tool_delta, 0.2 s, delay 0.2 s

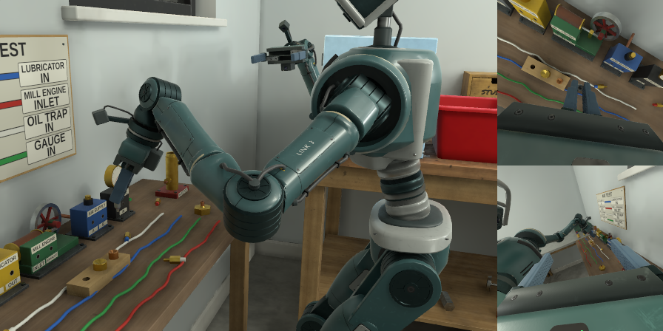R 72 72 1371, -45 7 -89, -88 10 46, 110. L -243 309 880, -41 91 0, 1 0 100, 11. Base. Camera 438, 1 27 96, 100 -2 0

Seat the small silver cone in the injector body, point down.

R500500500 L493602480488500526497 B500500500
